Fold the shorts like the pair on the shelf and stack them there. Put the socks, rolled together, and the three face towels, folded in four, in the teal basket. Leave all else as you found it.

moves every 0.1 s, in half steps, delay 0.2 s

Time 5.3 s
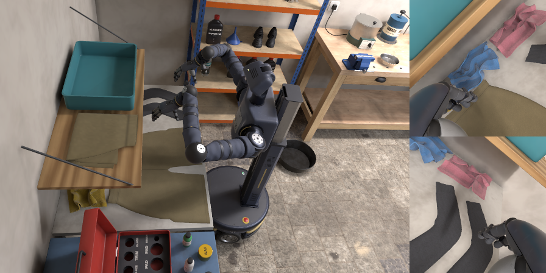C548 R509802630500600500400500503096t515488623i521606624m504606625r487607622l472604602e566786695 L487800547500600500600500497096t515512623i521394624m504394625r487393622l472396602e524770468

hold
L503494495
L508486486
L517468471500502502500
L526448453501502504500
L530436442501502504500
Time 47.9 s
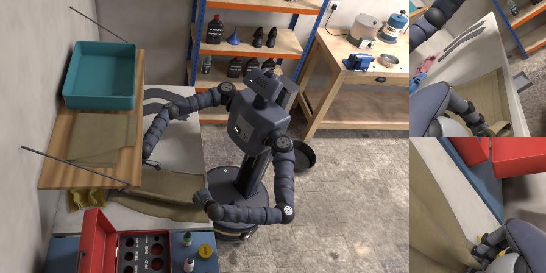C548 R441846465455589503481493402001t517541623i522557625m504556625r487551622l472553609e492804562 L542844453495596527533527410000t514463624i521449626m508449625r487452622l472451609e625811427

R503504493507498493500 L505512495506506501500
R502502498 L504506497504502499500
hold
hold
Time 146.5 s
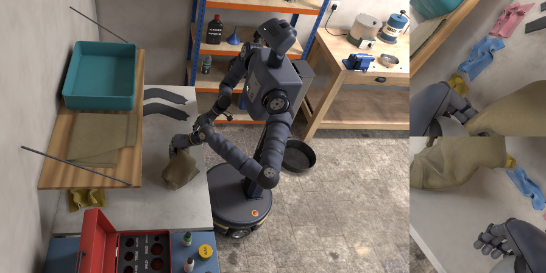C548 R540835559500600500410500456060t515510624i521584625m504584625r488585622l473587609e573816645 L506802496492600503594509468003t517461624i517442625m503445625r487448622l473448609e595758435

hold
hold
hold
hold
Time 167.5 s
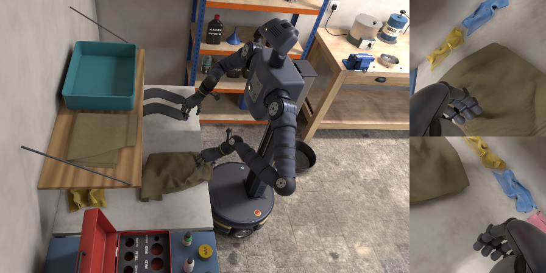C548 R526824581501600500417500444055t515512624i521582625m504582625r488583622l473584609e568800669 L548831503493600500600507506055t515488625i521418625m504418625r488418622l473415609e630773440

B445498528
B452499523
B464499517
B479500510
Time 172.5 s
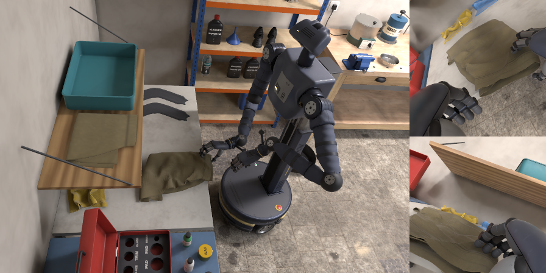C548 R548853529441567456428431491066t515506625i521587625m504587625r488587622l473588610e615821628 L587830503492600499598508518055t515488625i521418625m504418625r488418622l473415609e671773449

R490494500
R487492498
R484490499
R484490499
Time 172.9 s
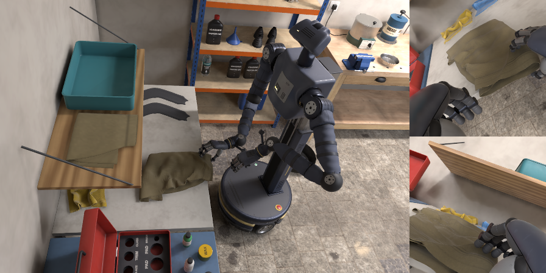C548 R546852529441567456428431491066t515506625i521587625m504587625r488587622l473588610e615821628 L587830503492600499598508518055t515488625i521418625m504418625r488418622l473415609e671773449

R488492500
R494494499
hold
hold
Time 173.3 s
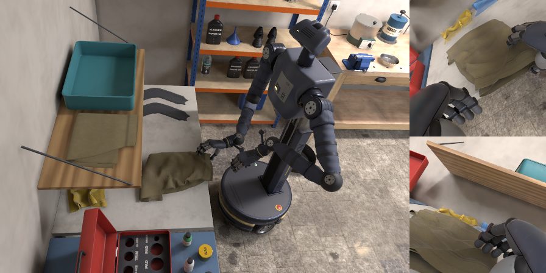C548 R543850529441567456428431491066t515506625i521587625m504587625r488587622l473588610e613821628 L587830503492600499598508518055t515488625i521418625m504418625r488418622l473415609e671773449

hold
Rt500505500i500495500m500495500r500495500l500498500
Rl500498500
Ri500495500m500495500r500495500
Rt500504500i500495500m500495500r500495500
Rt500504500i500495500m500495500r500495500l499503498
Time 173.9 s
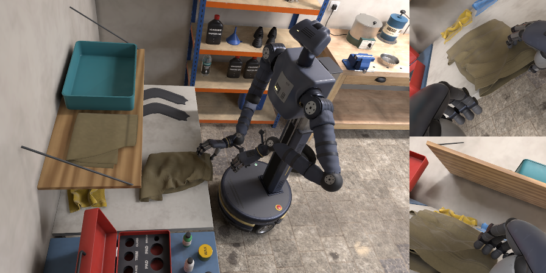C548 R543850529441567456428431491058t515510625i521583625m504583625r488583622l474583611e613821628 L587830503492600499598508518055t515488625i521418625m504418625r488418622l473415609e671773449

Rt500504500i500495500m500495500r500495500l499505498
Rt500504500i500495500m500495500r500495500l499508498
Rt500504500i500495500m500495500r500495500
Rt500504500i500495500m500495500r500495500
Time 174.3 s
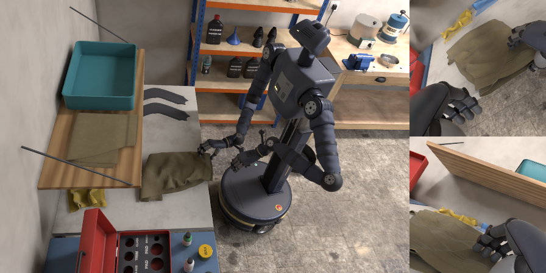C548 R543850528441567456428431491048t515514625i521577625m504577625r488578622l474583611e613821628 L587830503492600499598508518055t515488625i521418625m504418625r488418622l473415609e671773449

Rt500504500i500495500m500495500r500495500
Rt500504500i500495500m500495500r500495500
Rt500505500i500495500m500495500r500495500
Ri500495500m500495500r500495500
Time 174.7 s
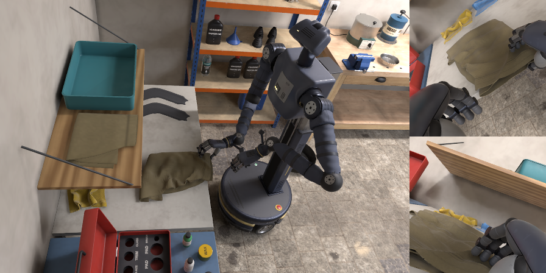C548 R543850528441567456428431491038t515518625i521571625m504571625r488572622l473590609e613821628 L587830503492600499598508518055t515488625i521418625m504418625r488418622l473415609e671773449

Rt500505500i500495500m500495500r500495500
Rt500505500i500495500m500495500r500495500
Rt500505500i500495500m500495500r500495500
Rt500505500i500495500m500495500r500495500
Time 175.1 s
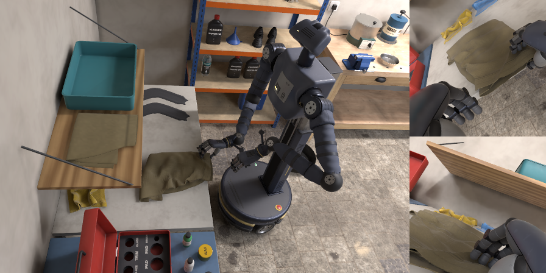C548 R543850528441567456428431491027t515523625i521565625m504565625r488566622l473591609e613821628 L587830503492600499598508518055t515488625i521418625m504418625r488418622l473415609e671773449

Rt500505500i500495500m500495500r500495500
Rt500505500i500494500m500495500r500494500
Rt500505500i500494500m500495500r500494500
Rt499505500i500494500m500495500r500494500
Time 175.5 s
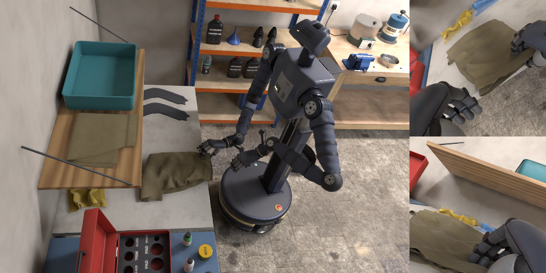C548 R543850528441567456428431491016t516529625i521559626m504559626r488560622l473590609e613821628 L587830503492600499598508518055t515488625i521418625m504418625r488418622l473415609e671773449

Rt499501500i500494500m500494500r500494499
Ri500494499m500494500r500494499
Ri500493498m500494499r500494499
Rt500504499i500498499m500498499r500494500
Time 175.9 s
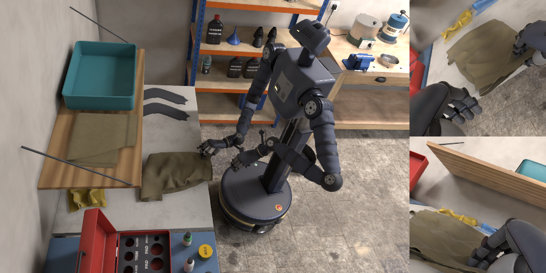C548 R543850528441567456428431491008t515530625i521553626m504553626r488553622l472590609e613821628 L587830503492600499598508518055t515488625i521418625m504418625r488418622l473415609e671773449

Rt500511497i499496498m500498498
hold
R500500500
Ri500496499
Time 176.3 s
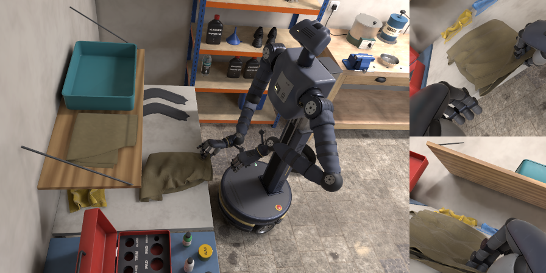C548 R543850529441567456428431491004t515530625i521549625m504550625r487549623l472591609e613821628 L587830503492600499598508518055t515488625i521418625m504418625r488418622l473415609e671773449

R500498502
hold
R502498500
hold
R502498500
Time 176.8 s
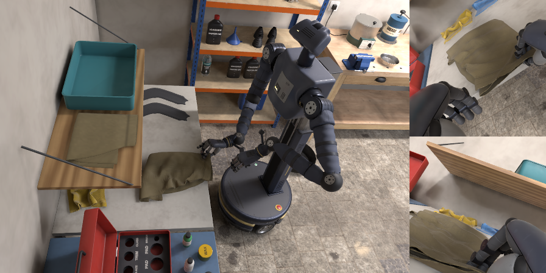C548 R544849529441567456428431491003t515532625i521550625m504550625r488548623l472591609e614821628 L587830503492600499598508518055t515488625i521418625m504418625r488418622l473415609e671773449

R502498502t501510497
R504498501t501512497i499494498
Rt501513497m500498499
Rt501513496i499493497m500497499
R502498500t501515496i500492497
Rt501516495i500491496m501496498l500499500
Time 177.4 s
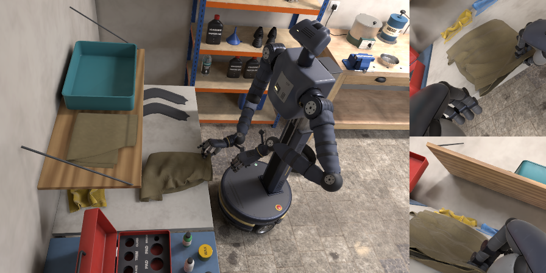C548 R544849529441567456428431491003t515533625i520550625m504551625r488548622l472591609e614821628 L587830503492600499598508518055t515488625i521418625m504418625r488418622l473415609e671773449

R504498501t501517494i499490496m501495498
Rt502517494
R502498502l500498500
Rt502517494
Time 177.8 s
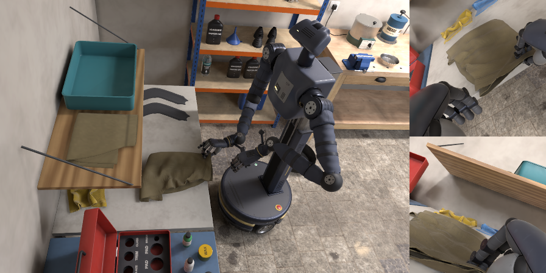C548 R545849529441567456428431491002t515534624i521550626m504551626r488548622l472589609e614821628 L587830503492600499598508518055t515488625i521418625m504418625r488418622l473415609e671773449

R502498502
Rl500499500
Rl500498500
hold
hold
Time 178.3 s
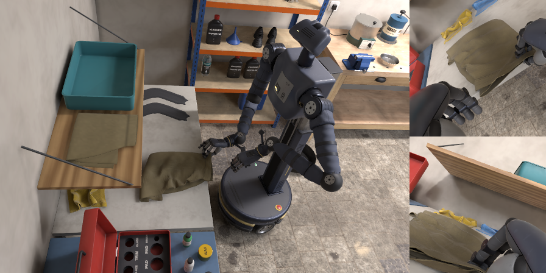C548 R545848529441567456428431491002t515534624i520550626m504551626r488548622l473584609e615821629 L587830503492600499598508518055t515488625i521418625m504418625r488418622l473415609e671773449

Rl500499500
Rl500499500
Rl500499500
Rl500499500
Ri500489496l500499500
Rl500499500
R502500500l500499500 L500502498500500502500t500505500i500494500m500494500r500494500l500497500
R504498501t502518494m500494497l500499500 L497504496503502506500
R509498503500498500500l500499500 L496508491506504513500
R515498503500496500500l500499500 L493514483508506521500i500499500
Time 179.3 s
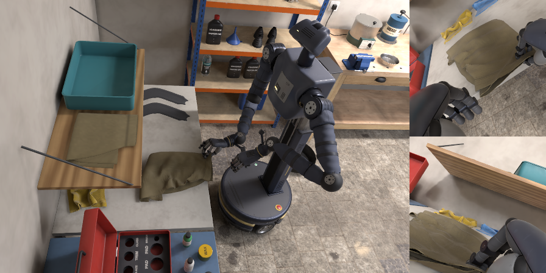C548 R545848529441567456428431491002t515533625i522549625m504550626r488548622l472582609e615821629 L587831502491600500598509517062t515492625i521414625m504414625r488414622l472413609e672773448

R519498503498494500500i498490496l500499500 L492518477511508526500t500501500
R519496503498494500500l500499500 L490520477511508528500
R517496505500496500500l500499500 L490520477511508526500
R517496505500496500500l500499500 L490520479513508526500
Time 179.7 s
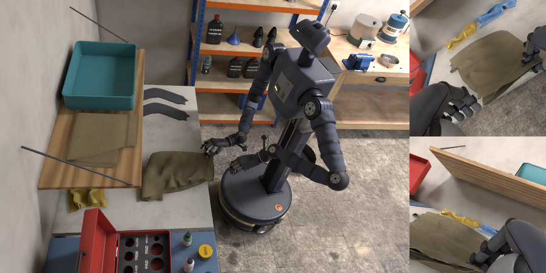C548 R548848529442567453429431490002t515533625i522549625m504550625r488548622l472582609e616821631 L585834499476597507596523514066t515493625i521413625m504412625r488412622l473412609e679767448

R517498505500494500500l500499500 L490520479513508528500
R517496503500494500500l500499500 L490520479511508528500
R517496503500496500500l500499500 L489516484511508525500
R513498504l500498500 L492512487509506519500
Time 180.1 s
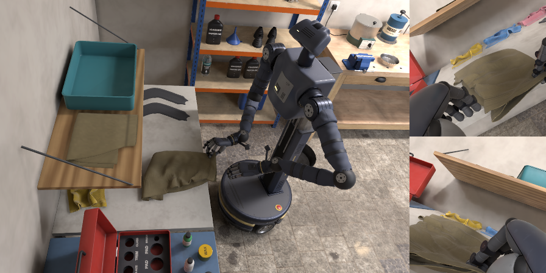C548 R552847530444567451429431487002t515533625i522549625m504550625r488547622l472580609e617821634 L582838495458589517591541511066t515494625i521413625m504412625r488412622l473412609e685769450

R509498503500498500500 L494510489507504515500
R509498503500496500500 L494508489505504515500e534544541
R509498503t501519494l500498500 L496512489504502511500e520534531
R509500503 L498512490504502509500e499510506
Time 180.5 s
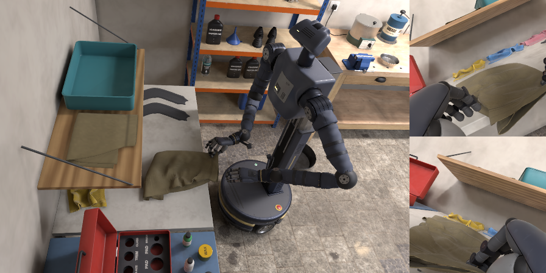C548 R554847530445567450430431485002t515533625i522549625m504550625r488547622l472579609e618821636 L580840492447581525585552510066t515494625i521413625m504412625r488412622l473412609e692779458

R506500501 L499508494503502508500e486494488
R502498500500498500500l500499500 Le490492490
R500498500l500498500 L500498500500502502500
L500498502
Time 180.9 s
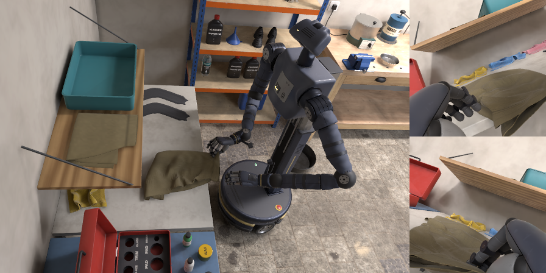C548 R556847531445567450430431485001t515533625i522549625m504550625r488547622l472577609e618821637 L579842490443577527582557510066t515494625i521413625m504412625r488412622l473412609e691779458

hold
Rl500499500
Rl500499500
hold
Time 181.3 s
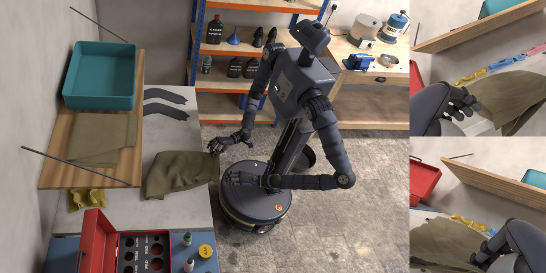C548 R556847531446567449430431484001t515533625i522549625m504550625r488547622l472575609e618821637 L579842490443577528581557509066t515494625i521413625m504412625r488412622l473412609e691779457

Rl501499500 L498500502t500505500i500495500m500496500r500496500l500494499
Rl501499500 L496504503
L493512505502500498500t500504500r500496500
Rl500499500 L490522510i500499500e484516503
L486526513504500497500
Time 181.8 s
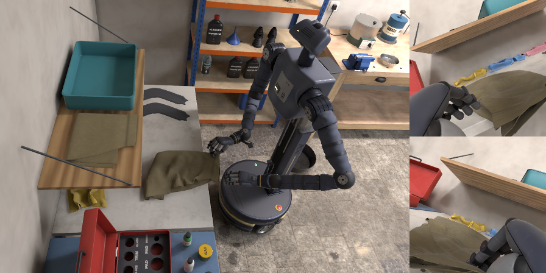C548 R556847531445567449430431484001t515533625i522549625m504550625r488547622l473574609e618821637 L578843491443577528582557509074t515498625i521408625m504409625r488408622l472407608e690780458

L484528513504500497500
Rl500499500 L486528515503502495500e478520504
L486528515501502496500e476516502
L486524511
